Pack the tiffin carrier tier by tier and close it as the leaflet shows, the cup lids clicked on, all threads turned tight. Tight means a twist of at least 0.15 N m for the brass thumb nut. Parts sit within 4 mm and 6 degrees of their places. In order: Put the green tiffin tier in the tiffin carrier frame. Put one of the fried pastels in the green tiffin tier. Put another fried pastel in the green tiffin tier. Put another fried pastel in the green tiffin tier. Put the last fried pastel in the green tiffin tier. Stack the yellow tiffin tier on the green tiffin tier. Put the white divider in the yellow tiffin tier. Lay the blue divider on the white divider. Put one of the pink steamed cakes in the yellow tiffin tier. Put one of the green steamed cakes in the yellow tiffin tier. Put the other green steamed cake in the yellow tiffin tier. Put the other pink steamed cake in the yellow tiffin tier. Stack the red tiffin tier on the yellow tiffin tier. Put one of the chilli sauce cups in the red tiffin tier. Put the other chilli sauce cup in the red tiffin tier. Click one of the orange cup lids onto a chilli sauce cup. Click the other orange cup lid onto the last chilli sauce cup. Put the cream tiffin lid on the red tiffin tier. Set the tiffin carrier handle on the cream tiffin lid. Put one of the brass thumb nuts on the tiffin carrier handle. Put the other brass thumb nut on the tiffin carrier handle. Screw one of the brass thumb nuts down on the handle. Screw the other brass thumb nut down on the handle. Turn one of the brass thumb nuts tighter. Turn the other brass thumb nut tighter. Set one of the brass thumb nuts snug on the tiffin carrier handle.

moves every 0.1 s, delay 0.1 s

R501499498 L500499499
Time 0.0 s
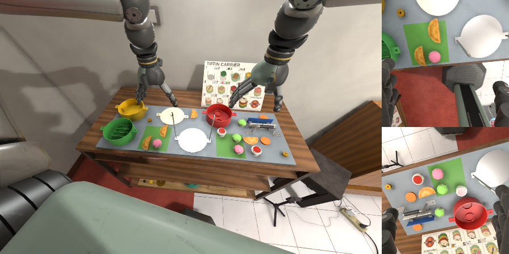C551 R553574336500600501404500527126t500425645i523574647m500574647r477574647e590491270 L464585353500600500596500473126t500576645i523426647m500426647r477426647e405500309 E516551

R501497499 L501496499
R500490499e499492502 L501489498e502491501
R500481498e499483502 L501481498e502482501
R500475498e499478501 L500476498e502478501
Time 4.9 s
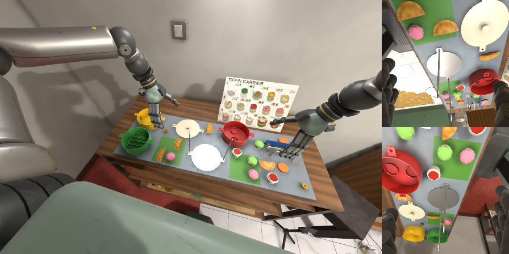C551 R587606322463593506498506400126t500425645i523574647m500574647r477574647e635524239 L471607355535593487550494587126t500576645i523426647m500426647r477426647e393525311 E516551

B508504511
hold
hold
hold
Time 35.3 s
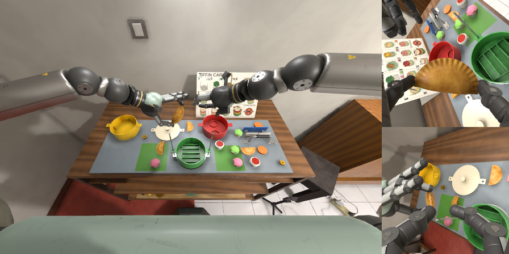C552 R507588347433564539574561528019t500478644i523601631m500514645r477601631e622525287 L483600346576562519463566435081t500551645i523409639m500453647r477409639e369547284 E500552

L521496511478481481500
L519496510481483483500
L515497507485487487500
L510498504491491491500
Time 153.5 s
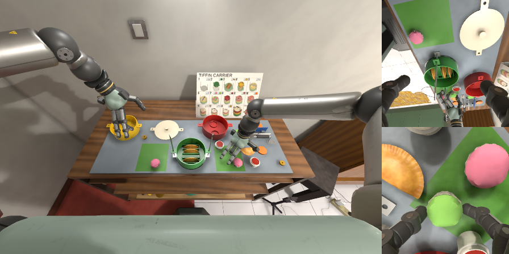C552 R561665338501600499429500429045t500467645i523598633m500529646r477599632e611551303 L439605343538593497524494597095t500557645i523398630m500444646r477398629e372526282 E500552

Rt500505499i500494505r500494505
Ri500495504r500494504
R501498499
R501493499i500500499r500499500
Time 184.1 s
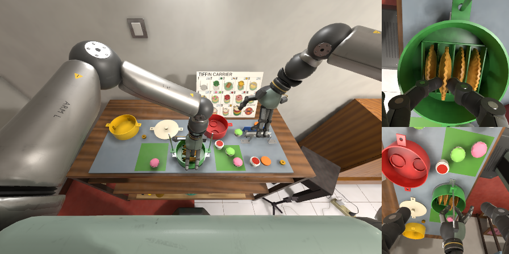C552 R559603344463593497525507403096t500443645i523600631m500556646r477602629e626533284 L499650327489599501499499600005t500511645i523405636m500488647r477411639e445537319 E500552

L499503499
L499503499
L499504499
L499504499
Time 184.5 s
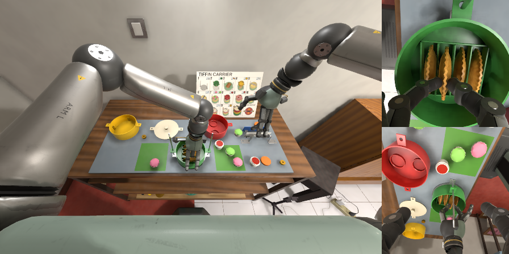C552 R559603344463593497525507403096t500443645i523600631m500556646r477602629e626533284 L499652327489599501499499600005t500511645i523405636m500488647r477411639e446538319 E500552

L499504499
L499503499
hold
hold
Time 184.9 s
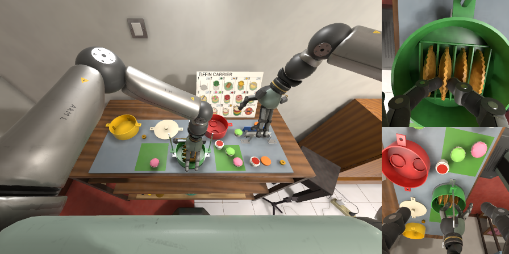C552 R559603344463593497525507403096t500443645i523600631m500556646r477602629e626533284 L499654327489599501499499600005t500511645i523405636m500488647r477411639e446540319 E500552

L499499499
hold
Lt500496498m500505498r500501501
Lt500499500m500502500r500500501
L499499498t500501500m500499500r500500499
L499495498r500500499
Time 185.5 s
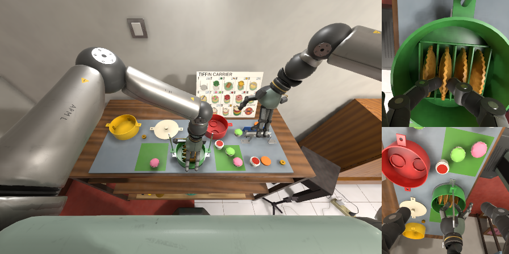C552 R559603344463593497525507403096t500443645i523600631m500556646r477602629e626533284 L499654327489599501499499600006t500511645i523405636m500488647r477410639e446540319 E500552

L499490498t500501500r500500499
L499486499t500504500i500498498m500497500r500495497
L499482499t500505500i500495496r500494496
L499477499m500498500r500493496
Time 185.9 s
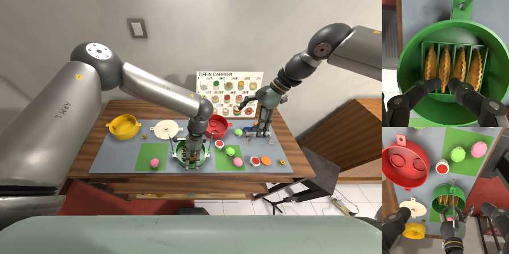C552 R559603344463593497525507403096t500443645i523600631m500556646r477602629e626533284 L499650327489599501499499600009t500513645i523405636m500486647r477409637e445538319 E500552

L499474499i500493494r500493495
L499479498i500496496r500494496
L499485499i500497497r500495496
L499492499i500496497r500496497
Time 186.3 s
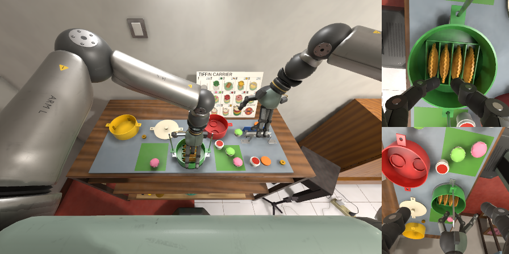C552 R559603344463593497525507403096t500443645i523600631m500556646r477602629e626533284 L499641327489599501499499600014t500517645i523401632m500485647r477400632e443532318 E500552

Li500496496
hold
hold
Lt500504501m500496501
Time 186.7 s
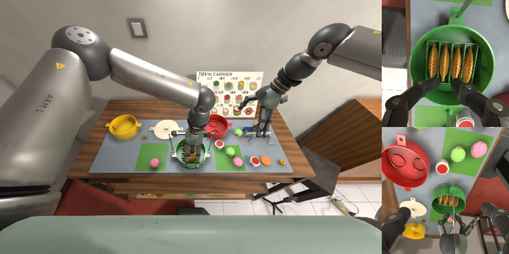C552 R559603344463593497525507403096t500443645i523600631m500556646r477602629e626533284 L499639327489599501499499600014t500517645i523398630m500485647r477397629e443530318 E500552

Lt500526504m500474504
Lt500558497m500444499r500500499
Lt500568488m500428487r500500499
Lt500562478m500443482r500499498
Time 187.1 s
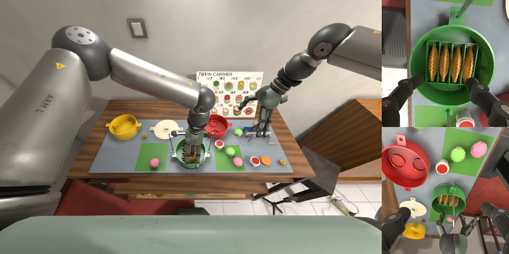C552 R559603344463593497525507403096t500443645i523600631m500556646r477602629e626533284 L499639327489599501499499600082t500549649i523398629m500449651r477399630e443530318 E500552

Lt500542478m500463481r500496496
Lt500524484m500481487
Lt500511492
Lt500508494
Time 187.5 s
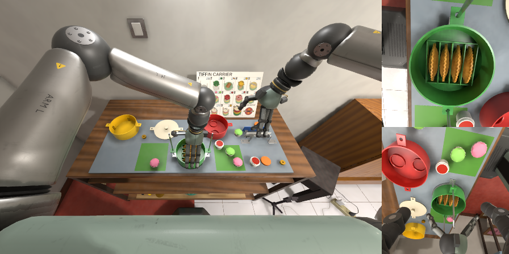C552 R559603344463593497525507403096t500443645i523600631m500556646r477602629e626533284 L499639327489599501499499600126t500595631i523398629m500400631r477400631e443530318 E500552

Lt500507494
Lt500504496r500496496
L497497500500499500500t500497502i500504502m500504502r500503500
L493494502500496500500i500502501m500501501r500500499
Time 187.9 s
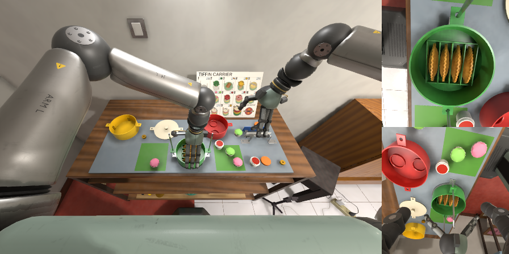C552 R559603344463593497525507403096t500443645i523600631m500556646r477602629e626533284 L499639327489599501499499600126t500602625i523398629m500399629r477399631e443530318 E500552

L486487505501492499500t500490507i500504503m500504503r500504502e486491498
L477479509501487499500t500499501i500501500m500501500r500500499e476485496
L469471513502483498500t500497503i500503502m500503503r500501501
L462465516502479498500t500491506i500506504m500506504r500504503
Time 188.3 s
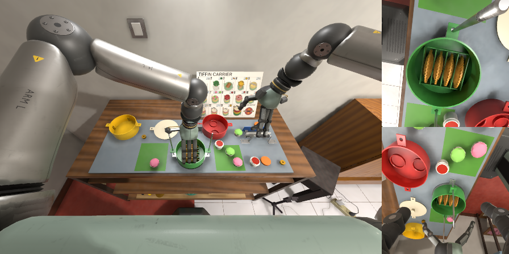C552 R559603344463593497525507403096t500443645i523600631m500556646r477602629e626533284 L491633330490600501484498599126t500597630i523402631m500403632r477402632e436526317 E500552

L459462518502476498500t500502499i500501500m500499500r500501500e459479487
L458461519502475498500i500499499r500500499e464473482
L456465520502475498500t500506496e465476480
L454472520502473498500m500499499
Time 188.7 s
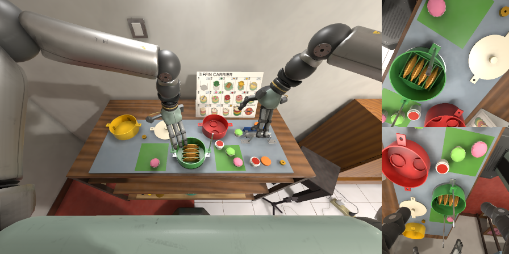C552 R559603344463593497525507403096t500443645i523600631m500556646r477602629e627533284 L474616339493600501450496586126t500597630i523404632m500403633r477403632e418517311 E500552

L450481522502471498500m500500499
L446491524502469498500
L444497525502468498500
L444499525502468498500
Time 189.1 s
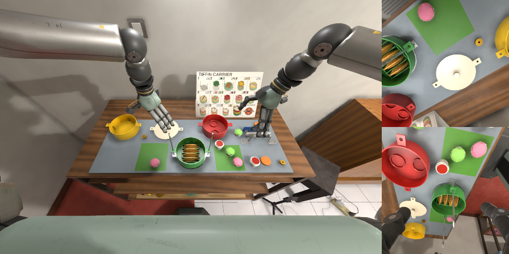C552 R559603344463593497525507403096t500443645i523600631m500556646r477602629e627533284 L452610349497600502417496556126t500598629i523403632m500403632r477404632e402515303 E500552

L446501524502469497500e478510491
L446505523501468497500e482511493
L449514522501469498500
L453526521501472498500
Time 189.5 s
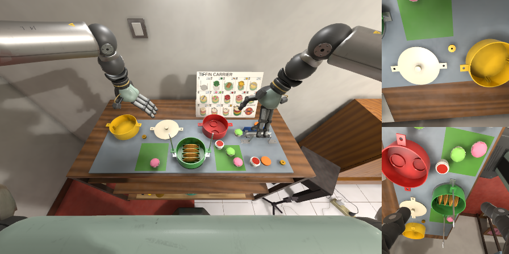C552 R559603344463593497525507403096t500443645i523600631m500556646r477602629e627533284 L429611360500600502401500511126t500598629i523403632m500403632r477404632e390519298 E500552

L457535520500475498500
L461540518500477498500
L463543516501478498500
L464542515501479499500
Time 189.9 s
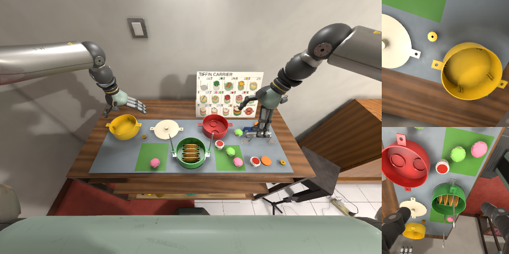C552 R559603344463593497525507403096t500443645i523600631m500556646r477602629e627533283 L411627368503600502404503473126t500599629i523403632m500403632r477404632e386530299 E500552

L466539514500481499500
L471534513501483499500
L478526509501487499500
L486516505501491499500
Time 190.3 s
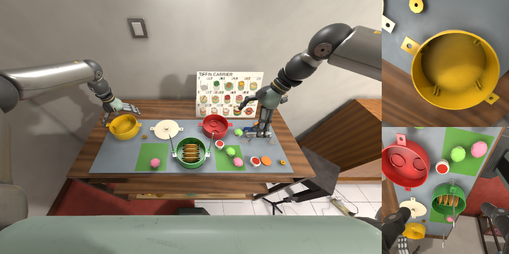C552 R559603344463593497525507403096t500443645i523600631m500556646r477602629e627533283 L397644375504600503415505447126t500599629i523403632m500403632r477404632e387543302 E500552

L493508502501495500500
hold
L500499499
hold
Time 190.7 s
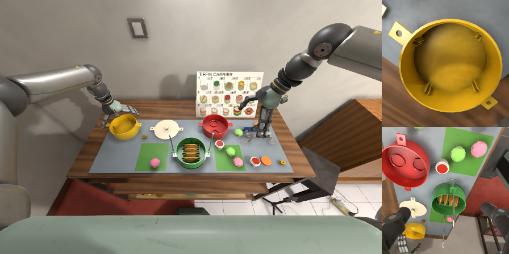C552 R559603344463593497525507403096t500443645i523600631m500556646r477602629e627533283 L394647376505600504419506442126t500599629i523403632m500403632r477404632e388547303 E500552

hold
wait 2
L502499498
hold
hold
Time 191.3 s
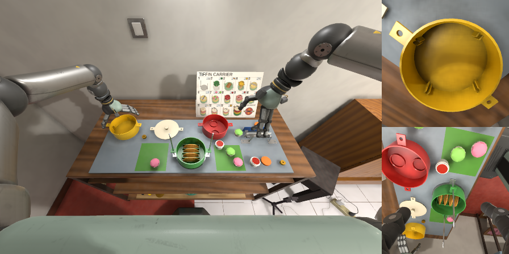C552 R559603344463593497525507403096t500443645i523600631m500556646r477602629e627533283 L394647376505600504419506442126t500599629i523403632m500403632r477404632e388547303 E500552

hold
L499505498
L499511497500500499500
L499518497501500499500
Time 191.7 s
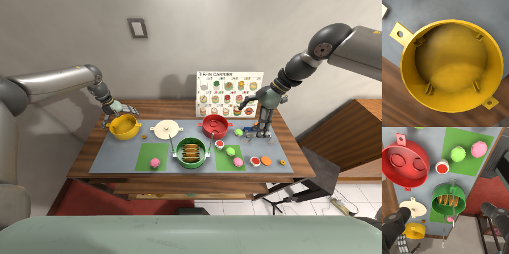C552 R559603344463593497525507403096t500443645i523600631m500556646r477602629e627533283 L394648376505600504419506442126t500599629i523403632m500403632r477404632e388547303 E500552

L499522498
L500519497
L501512498
L500506499
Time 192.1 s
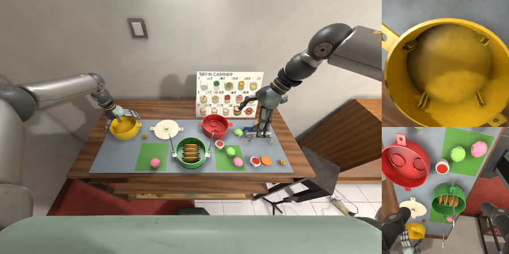C552 R559603344463593497525507403096t500443645i523600631m500556646r477602629e627533283 L394657375506600504419507442126t500599629i523403632m500403632r477404632e388552304 E500552

hold
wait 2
Lt500495504i500504502m500504502r500504502
Lt500494505i500506503m500506503r500506503
Lt500494505i500506503m500506503r500505503
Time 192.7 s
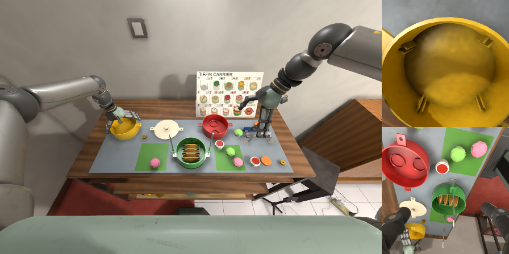C552 R559603344463593497525507403096t500443645i523600631m500556646r477602629e627533283 L394658375505600504419507442126t500598629i523404632m500404632r477404633e388553304 E500552

Lt500497502i500505504m500505504r500505504
Lt500500499i500505504m500505504r500505504
Lt500501499r500505504
Li500506504m500506504r500506504
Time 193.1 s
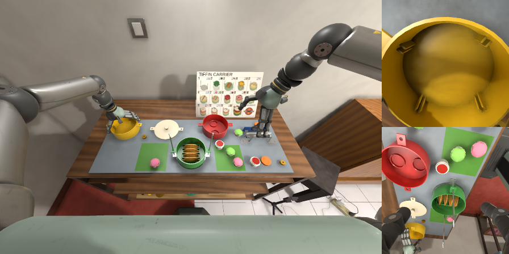C552 R559603344463593497525507403096t500443645i523600631m500556646r477602629e627533284 L394658375505600504419507442126t500593633i523410637m500410637r477411637e388553304 E500552

Lt500502499i500505504m500501500r500505504
Li500505503m500499499r500505503
Li500505503m500499499r500506503
Lt500495503i500503501m500502501r500503501
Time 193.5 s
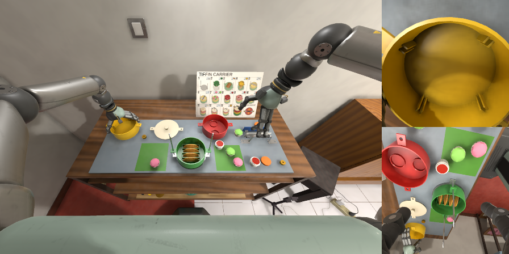C552 R559603344463593497525507403096t500443645i523600631m500556646r477602629e627533283 L394658375506600504419507442126t500596631i523416641m500413638r477416641e388553304 E500552

Lt500485509i500506503m500508504r500507503
Lt500476513i500511505m500513507r500511505
Lt500475513i500513506m500513506r500514506
Lt500477511i500514505
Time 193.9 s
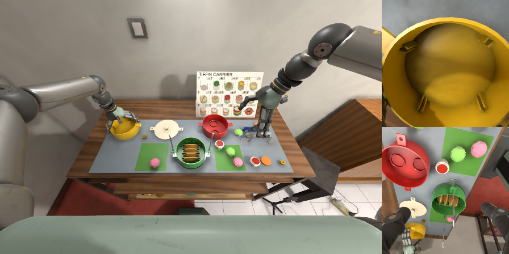C552 R559603344463593497525507403096t500443645i523600631m500556646r477602629e627533284 L394658376505600504419507442126t500592634i523418641m500415639r477418642e388553304 E500552

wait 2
L501494499r500514505
L501485498
L504473497
L509463495e496478496
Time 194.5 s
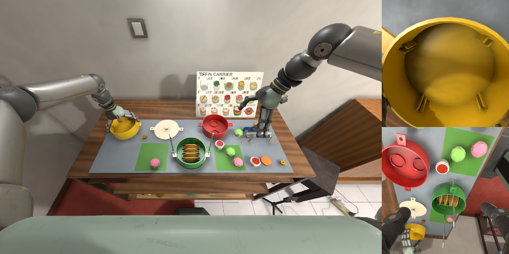C552 R559603344463593497525506403096t500443645i523600631m500556646r477602629e627533283 L394656375505600504419507442126t500591634i523418641m500415640r477419642e388552303 E500552

L518454491e496473495
L525448488e496473494
L529445487e498471494
L529445486
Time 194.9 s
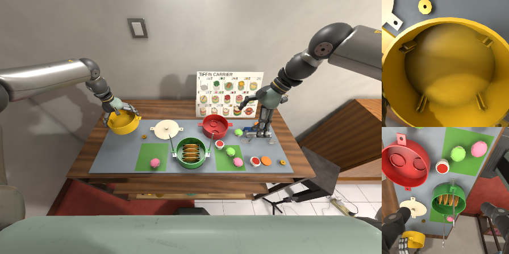C552 R559603344463593497525507403096t500443645i523600631m500556646r477602629e627533283 L401637373505600505419507442126t500591634i523418641m500415639r477419642e384541299 E500552

L529443486t500480510i500514506m500513506r500514506e504471496
L530443486e509465496
L532445486e514460496
L534448485e517459495
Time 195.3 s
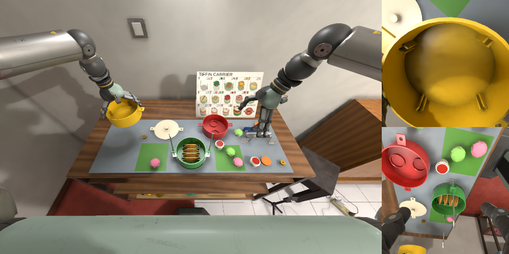C552 R559603344463593497525507403096t500443645i523600631m500556646r477602629e627533283 L414613367505600505419507442126t500591634i523418642m500415640r477419642e384527295 E500552

L540455482e518464496
L547463478e521467497
L552477476e521477501
L555487475e520487506
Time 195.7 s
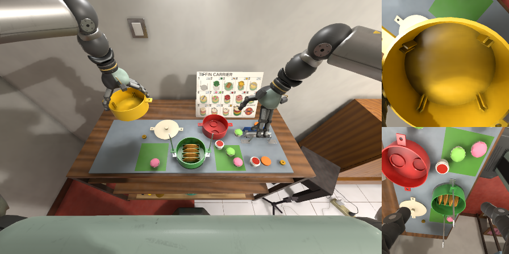C552 R559603344463593497525507403096t500443645i523600631m500556646r477602629e627533284 L431594360505600505419507442126t500591634i523418642m500416640r477419642e390510292 E500552

L557494474e521493510
L558498474499500499500e524495513
L558499473e527496514
L558499473e530496515
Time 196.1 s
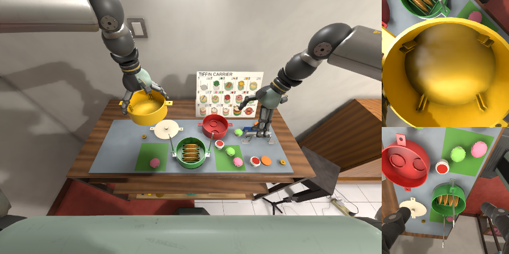C552 R559603344463593497525507403096t500443645i523600631m500556646r477602629e627533284 L456591349505600504419506442126t500591634i523419642m500416640r477419642e399505295 E500552

L557499474e533497515
L557499474e537497514
L558500474e541497513
L555504474
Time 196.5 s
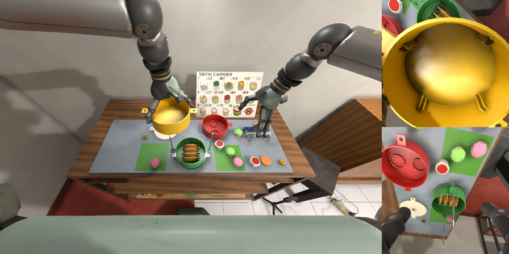C552 R559603344463593497525507403096t500443645i523600631m500556646r477602629e626533284 L481591338505600504419506442126t500591634i523419642m500416640r477419642e412503301 E500552

L538521481t500481510
L519539490
L505544496
L499540498e507521512
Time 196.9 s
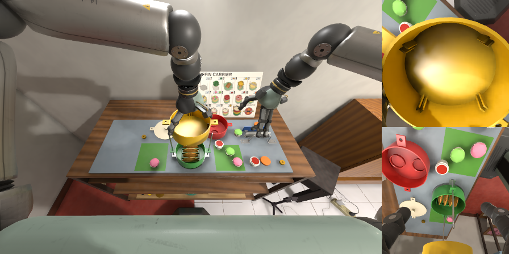C552 R559603344463593497525507403096t500443645i523600631m500556646r477602629e626533284 L498600331505600504419506442126t500591634i523419642m500416640r477419642e425508308 E500552

L498528499
L499517498
L499508498
hold
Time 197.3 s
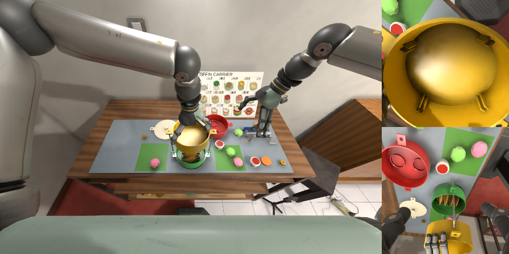C552 R559603344463593497525507403096t500443645i523600631m500556646r477602629e627533283 L499613330505600503419506442126t500592633i523419642m500416640r477420643e428515311 E500552

hold
hold
hold
hold
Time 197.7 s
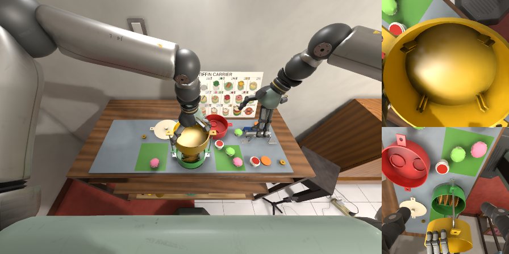C552 R559603344463593497525507403096t500443645i523600631m500556646r477602629e626533284 L499614330505600503419506442126t500592633i523419642m500416640r477420643e427515312 E500552

hold
L498498499
hold
hold
hold
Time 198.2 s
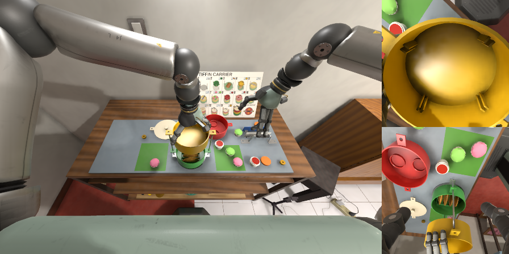C552 R559603344463593497525507403096t500443645i523600631m500556646r477602629e626533284 L499614330505600503419506442126t500592633i523419642m500416640r477420643e427515312 E500552

L499500499
L499501499
L499502500501500500500
L499502500
L499502500
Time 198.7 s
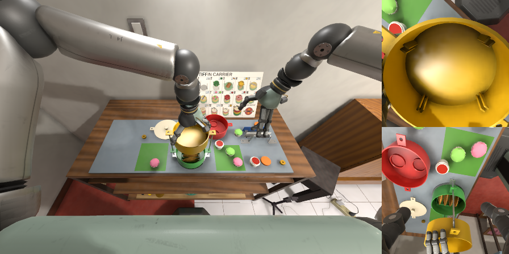C552 R559603344463593497525507403096t500443645i523600631m500556646r477602629e626533284 L499615331505600504419507442126t500592633i523419642m500416640r477420643e427516312 E500552

L499501499
L499501499
L499502499
L499504499
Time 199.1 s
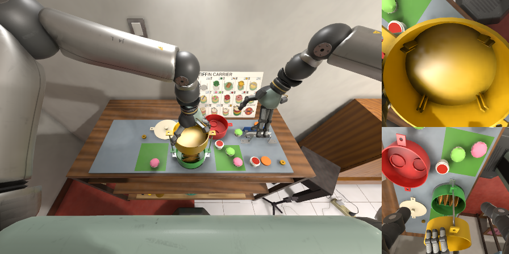C552 R559603344463593497525507403096t500443645i523600631m500556646r477602629e626533284 L499616331505600504419507442126t500592633i523419642m500416640r477420643e427516312 E500552

L499504498
L498504499
L498503499
L499502499
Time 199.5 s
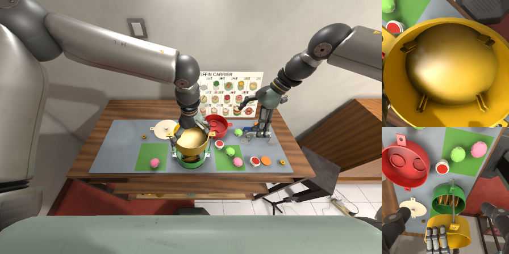C552 R559603344463593497525507403096t500443645i523600631m500556646r477602629e626533284 L499618331505600504419507442126t500592633i523419642m500416640r477420643e427518313 E500552

hold
hold
hold
L498505498
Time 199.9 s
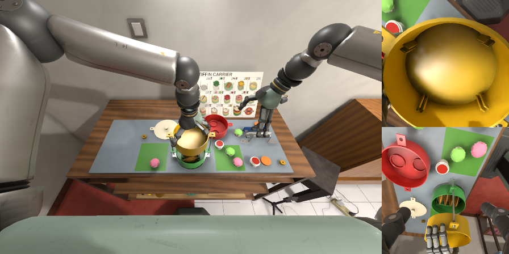C552 R559603344463593497525507403096t500443645i523600631m500556646r477602629e626533284 L499619331505600504419507442126t500592633i523419642m500416640r477420643e428518313 E500552

L498512498
L499521499
L499528499e507517507
L499532499e507518507
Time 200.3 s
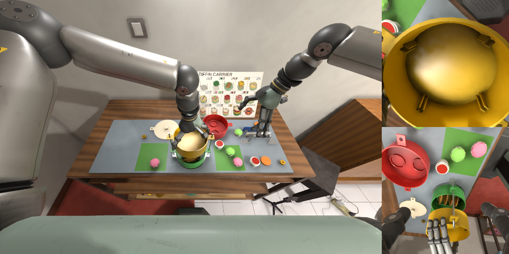C552 R559603344463593497525507403096t500443645i523600631m500556646r477602629e626533284 L498626331505600504419507442126t500592633i523419642m500416640r477420643e428522315 E500552

L499531498e507518506
L498524498
L498516499501500500500
L499511499
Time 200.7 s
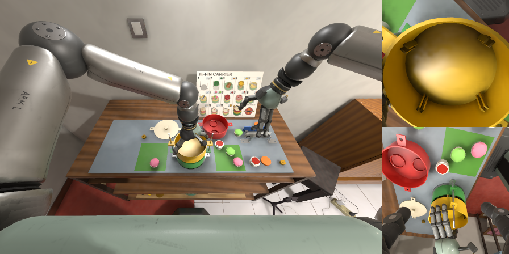C552 R559603344463593497525507403096t500443645i523600631m500556646r477602629e626533283 L498638331505600504419507442126t500592633i523419642m500416640r477420643e431529317 E500552

L499508498
L499504498
hold
hold
L499500499
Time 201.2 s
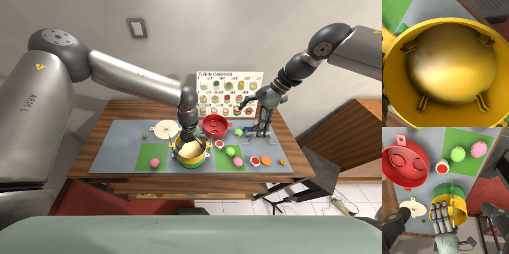C552 R559603344463593497525507403096t500443645i523600631m500556646r477602629e626533284 L498641331505600505419507442126t500592633i523419642m500416640r477420643e431531318 E500552

L500500500
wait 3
Lt500490506i500506503m500506503r500506503
Lt500501500i500500501m500500501r500500501
Li500499500m500499500r500499500
Lt500501499i500500499m500500499r500500499
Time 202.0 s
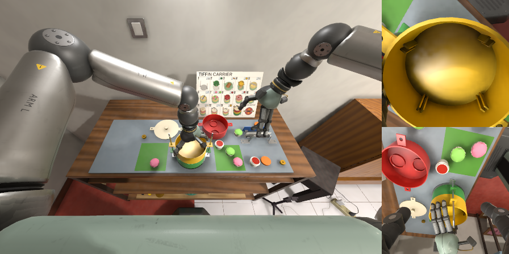C552 R559603344463593497525507403096t500443645i523600631m500556646r477602629e626533284 L499641331505600505419507442126t500595632i523417642m500414640r477417642e432531318 E500552

Li500500499m500500499r500500499
Lt500500499m500499499
Lt500504496i500495496m500494496r500495496
Lt500507493i500487491m500489493r500488491
Lt500508494i500487492m500490494r500486491
Lt500505496
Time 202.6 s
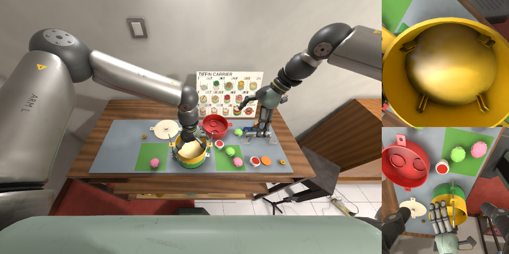C552 R559603344463593497525507403096t500443645i523600631m500556646r477602629e626533284 L499642331505600505419507442126t500599628i523410636m500407634r477410636e432532318 E500552

Lt500501499
Lt500499501
L499497499t500498502
L499493499t500498503
L499488499t500497503
